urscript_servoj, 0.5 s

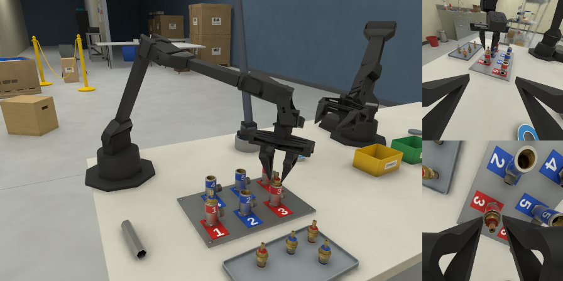R joints 49 27 77 0 76 -78, 373 -106 90, 0 0 -100, -79 -61 0, 28. L joints 53 -16 147 141 23 34, 251 132 160, 34 -86 -37, -92 -39 6, 66. Camera 918 -468 440, -88 30 -37, 33 95 0
servoj([0.8613, 0.4728, 1.3478, -0.0005, 1.3213, -1.3688]) # right
rq_move(147) # right
servoj([0.9251, -0.2721, 2.5618, 2.4693, 0.4070, 0.5880]) # left
rq_move(0) # left

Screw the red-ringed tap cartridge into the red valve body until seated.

servoj([0.8613, 0.4729, 1.3468, -0.0001, 1.3218, -2.2865]) # right
